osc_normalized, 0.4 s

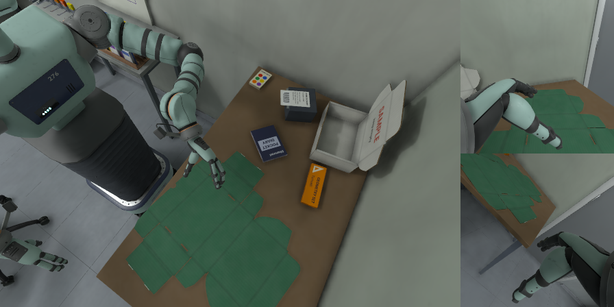R 373 -352 876, 0 0 -100, 100 0 0, 81, tips 13 -10 103, 18 89 104, 3 90 105. L 638 26 984, 22 -65 -73, -97 -19 -13, 81, tips 13 10 103, 18 -89 104, 3 -90 105. Base. Camera 806 -107 1574, -22 37 -90, 85 53 1

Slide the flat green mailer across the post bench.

[0.001, 0.002, 0.000, 0.000, 0.000, 0.000, -1.00, 0.000, 0.000, 0.000, 0.000, 0.000, 0.000, 0.000, 0.000, 0.000, 0.226, 0.506, -0.517, -0.183, -0.185, 0.299, -1.00, 0.000, 0.000, 0.000, 0.000, 0.000, 0.000, 0.000, 0.000, 0.000, 0.000, 0.000, 0.000]
